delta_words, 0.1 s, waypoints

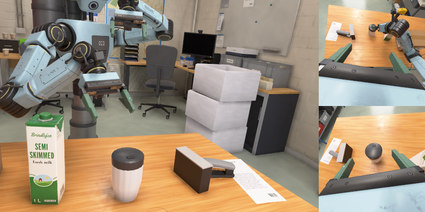R -108 218 643, 52 64 -56, -74 1 -67, 110. L -117 15 970, 14 64 -75, -98 0 -18, 110. Camera 445, 3 29 96, 100 -9 0

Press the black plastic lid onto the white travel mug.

done
